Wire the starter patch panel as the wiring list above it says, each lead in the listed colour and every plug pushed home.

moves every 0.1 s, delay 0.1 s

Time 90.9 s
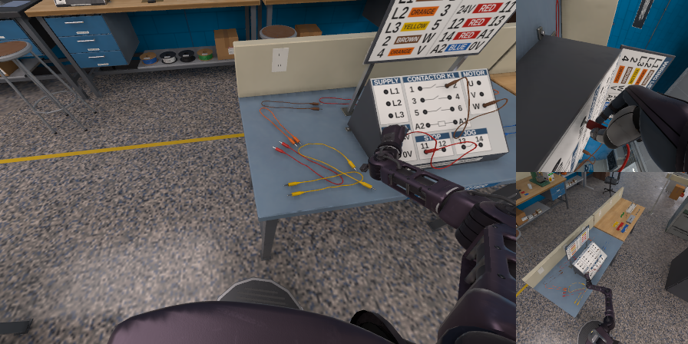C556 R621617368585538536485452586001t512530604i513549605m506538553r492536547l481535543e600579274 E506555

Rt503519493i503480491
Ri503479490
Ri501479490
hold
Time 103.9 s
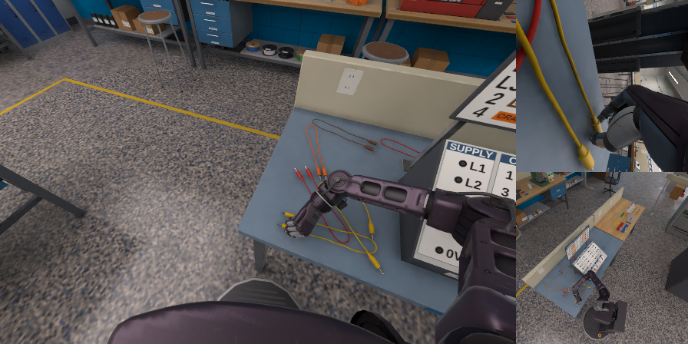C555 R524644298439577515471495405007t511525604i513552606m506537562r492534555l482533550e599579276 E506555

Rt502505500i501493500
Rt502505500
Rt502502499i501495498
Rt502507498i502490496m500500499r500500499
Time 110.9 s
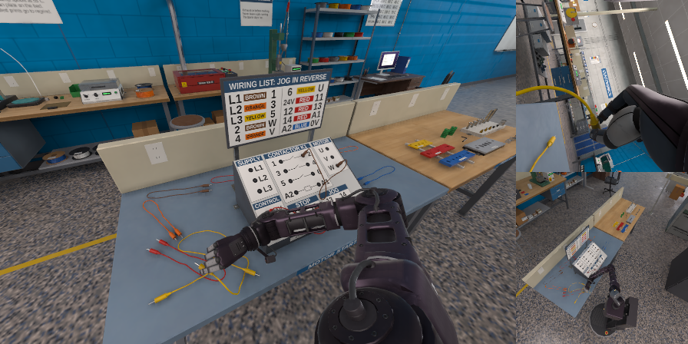C536 R466623310418557490468441425003t512528604i514549606m506538552r492536547l482535542e565580321 E458536

hold
hold
hold
R501499501499501500500
R509494508495504502500
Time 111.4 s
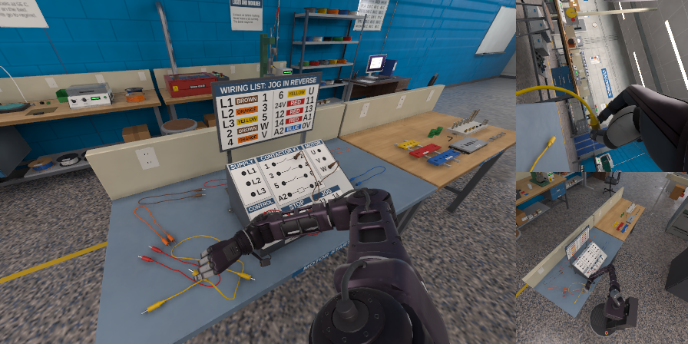C536 R464623309419557488470441425003t512528604i514549606m506538552r492536547l482535542e563580323 E457535

R518489517490507503500
R525486523486510504500
R526485524485511505500i502488495
R527485525484511505500t503513495i502486494
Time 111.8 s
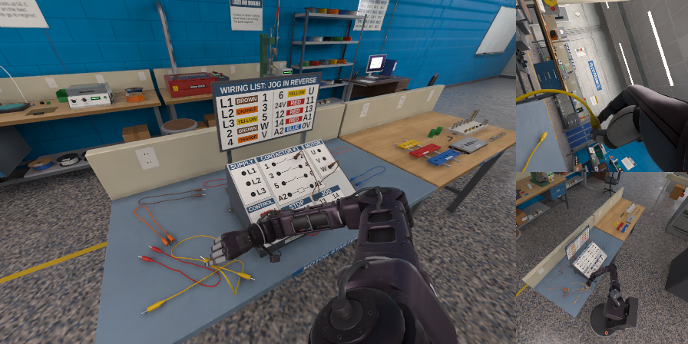C536 R472619317415552489465430438003t512528604i514549606m506538552r492536547l482535542e568577321 E457535

R526485525485511505500t503516495i502484494
R526485525484511505500t503518494i502483493
R526485525484511505500t503520493i502481492
R527485525484511505500t504521492i502478490
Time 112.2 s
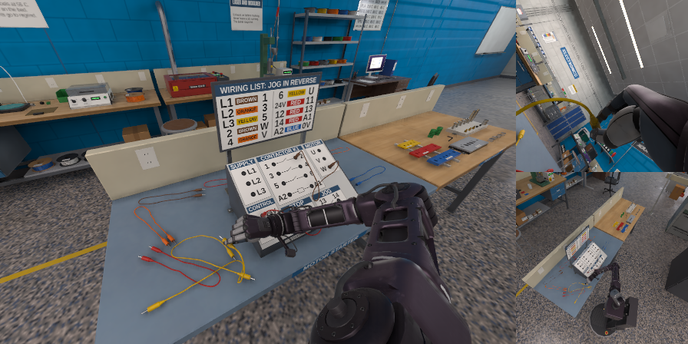C536 R483613328411544492462416461002t512529604i517548606m506538552r492536547l482535542e574572318 E457535

R526486525485511505500
R526486525485511505500t506520492i501478489
R526487525485511505500
R527488525484511505500
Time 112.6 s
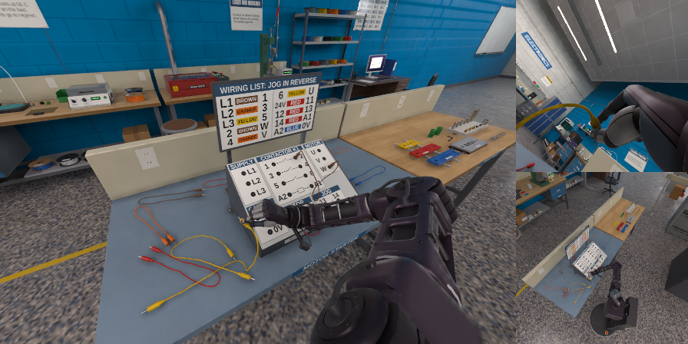C536 R494606338407537497464408486002t511529604i514548606m506538552r492536547l482535542e578567315 E457535

R527489525484511505500i504479490
R527490526484511505500
R527491526485511505500
R527492526485511504500
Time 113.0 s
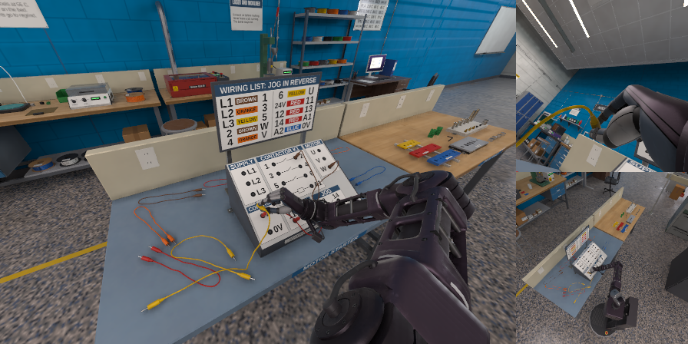C536 R505602350405530504470405513002t513529605i513548606m506538552r492536547l482535542e580562314 E457535

R528492526484512504500
R528494526484512505500
R528495526485511505500
R528497527485511505500
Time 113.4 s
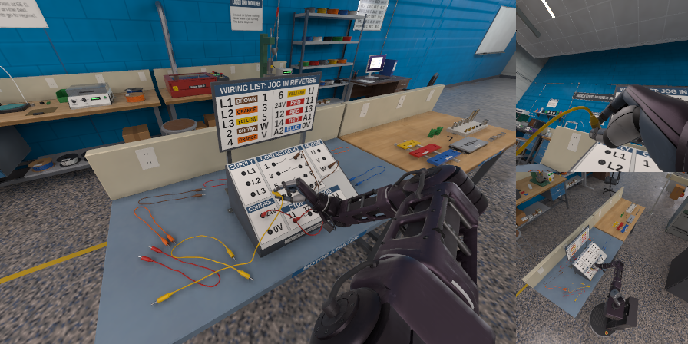C536 R517599361404526513480409538002t513529605i513548606m506538552r492536547l482535542e581559312 E457535

R528497527484511505500
R527499526484511505500
R527499527485511504500
R528501527485512504500t503521491
